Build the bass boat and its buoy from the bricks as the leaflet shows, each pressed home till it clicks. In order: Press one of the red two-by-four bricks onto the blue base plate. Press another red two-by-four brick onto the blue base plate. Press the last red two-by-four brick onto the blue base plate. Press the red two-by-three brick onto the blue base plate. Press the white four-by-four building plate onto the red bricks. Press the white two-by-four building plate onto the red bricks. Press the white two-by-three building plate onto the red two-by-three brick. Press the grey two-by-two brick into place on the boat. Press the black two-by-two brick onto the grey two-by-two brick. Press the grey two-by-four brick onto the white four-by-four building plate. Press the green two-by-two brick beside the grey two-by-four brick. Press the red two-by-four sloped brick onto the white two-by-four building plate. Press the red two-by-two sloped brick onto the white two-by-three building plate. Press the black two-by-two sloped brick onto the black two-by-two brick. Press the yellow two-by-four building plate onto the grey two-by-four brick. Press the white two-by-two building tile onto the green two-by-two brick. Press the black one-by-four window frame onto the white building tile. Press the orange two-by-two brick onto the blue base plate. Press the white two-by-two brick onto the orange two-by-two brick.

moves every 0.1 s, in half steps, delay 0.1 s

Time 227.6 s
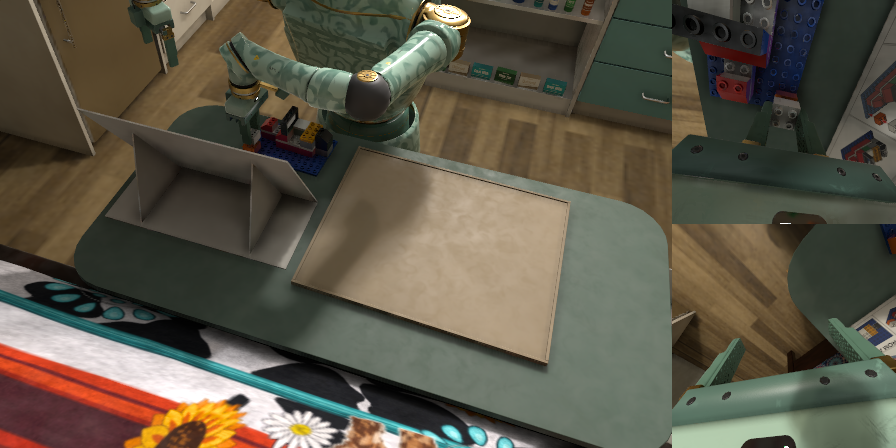C550 R406694545500600500564500423110e386660611 L458724508500600500461500408030e521666472

hold
hold
L500504500501498501500
L497508500503498503500
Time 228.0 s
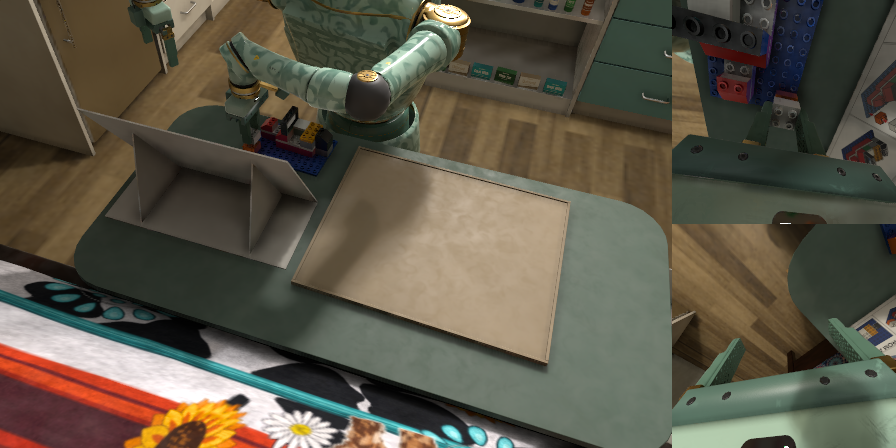C550 R406694545500600500564500423110e386660611 L458724508499600500461500408030e521667472

L497508500
L500508500
L501508501
L501506501
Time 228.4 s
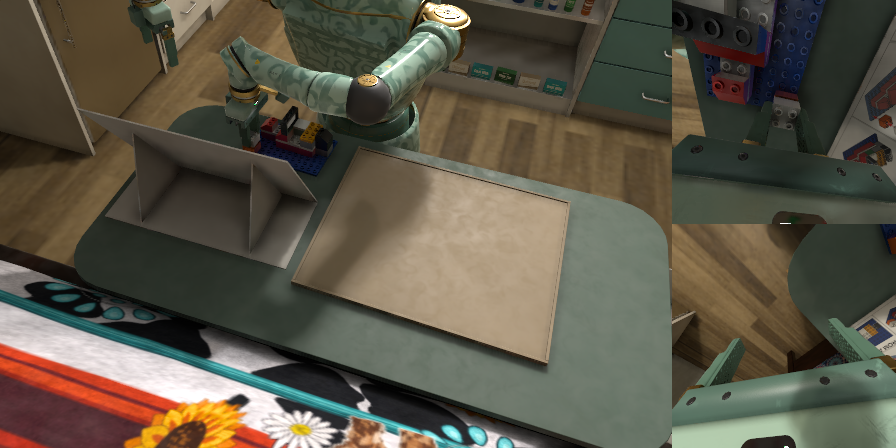C550 R406694545500600500564500423110e386660611 L458726508499600501461501408030e522669472

L501504501
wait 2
L501508501
L501514501
L501516501
